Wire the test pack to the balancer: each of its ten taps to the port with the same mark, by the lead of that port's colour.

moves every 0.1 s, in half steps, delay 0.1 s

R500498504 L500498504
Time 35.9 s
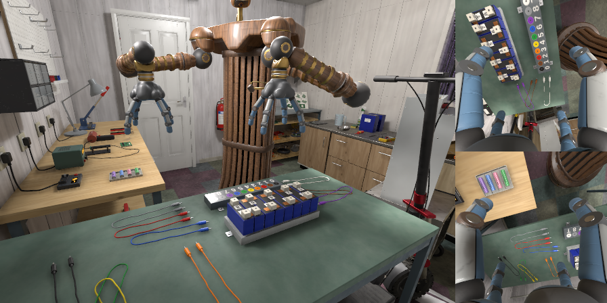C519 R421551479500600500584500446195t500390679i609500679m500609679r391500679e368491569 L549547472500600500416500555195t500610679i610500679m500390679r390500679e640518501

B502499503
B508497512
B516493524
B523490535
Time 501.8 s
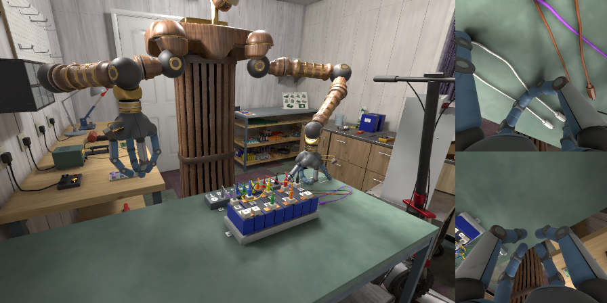C519 R433570408500600500438500578030t500475679i525500679m500525679r476500679e344503463 L603631509500600500529499404000t500506664i640500663m500491664r363500666e654497574

L500468502
L500458502t500490492i492500505m500515488
L498456502t500492493i492500505m500513490r506500503
L500454502i492500505r508501504
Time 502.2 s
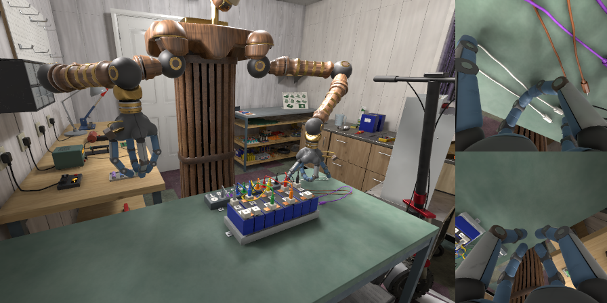C519 R433570408500600500438500578030t500475679i525500679m500525679r476500679e344503463 L604626508500600499529499404000t500506664i632500669m500491664r372499671e654493575

L500452502i492500505m500514489
L500440502t500491493i493500504r507500504
L500426502t500491492r506500503
L512420499t500490492m500515488r505500502
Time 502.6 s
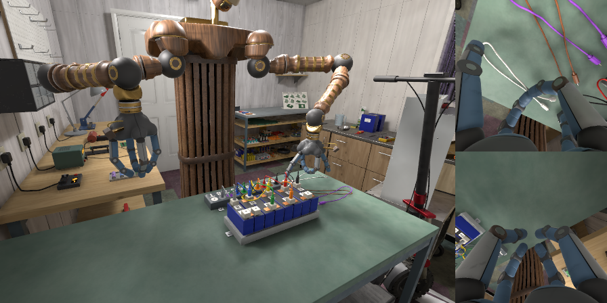C519 R433570408500600500438500578030t500475679i525500679m500525679r476500679e344503463 L604614509500600499529499404000t500506664i623500674m500491664r379500675e654483577

L526426495t500489491i498500501m500517486
L548452490t500489490i498500501m500518485
L566482489
L560512493
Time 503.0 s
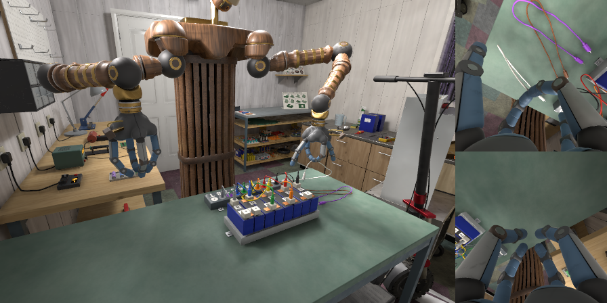C519 R433570408500600500438500578030t500475679i525500679m500525679r476500679e344503463 L609599507501600499529499404000t500506664i620500676m500491664r384500677e653469581

L544532500i499500500
L532542504
L524544507i499500500
L520546509i497500501e504530496
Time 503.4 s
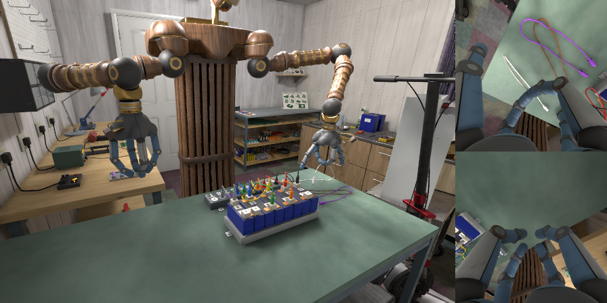C519 R433570408500600500438500578030t500475679i525500679m500525679r476500679e344503463 L620605507500600500529500404000t500506664i618500676m500491664r384500677e653472584

L520548509
L522546507
L520546507
L520546509
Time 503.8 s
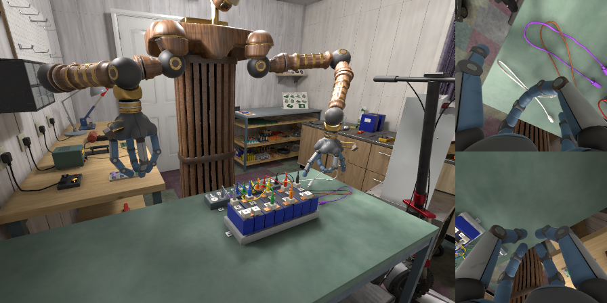C519 R433570408500600500438500578030t500475679i525500679m500525679r476500679e344503463 L625616508500600500529500404000t500506664i616500677m500491664r384500677e654479584

L520546507
L520544507
Re504502496 L516538507e500542508
L510520504e501530512
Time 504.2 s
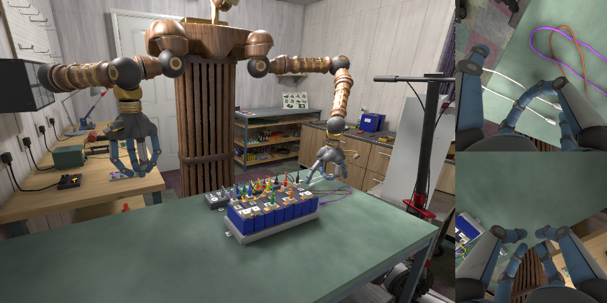C519 R433570408500600500438500578030t500475679i525500679m500525679r476500679e344503463 L630626509500600500529500404000t500506664i615500677m500491664r384500677e654487584

Re502498496
L500500502
hold
hold
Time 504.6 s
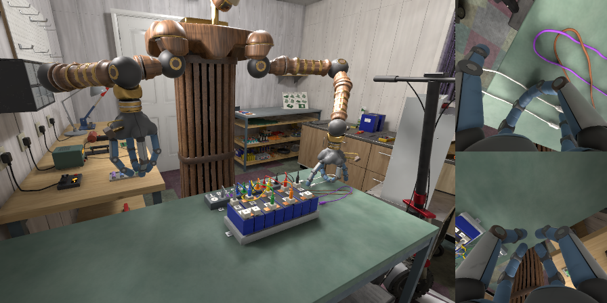C519 R433569408500600500438500578030t500475679i525500679m500525679r476500679e344503463 L631629510500600499529500404000t500506664i615500677m500491664r383500676e654490586

hold
hold
Le501490480
Le500470462
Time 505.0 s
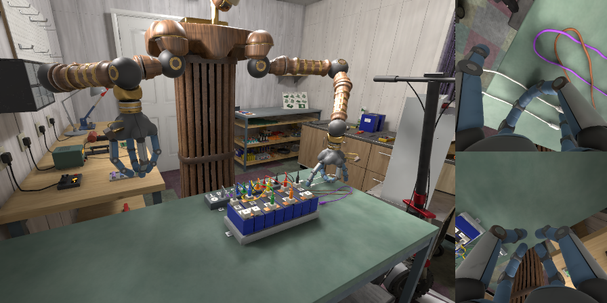C519 R433570408500600500438500578030t500475679i525500679m500525679r476500679e344503463 L631629510499600499529500404000t500506664i615500677m500491664r383500676e654490586

Le497454440
Le495448432
Le491452432
L498498502e489450434
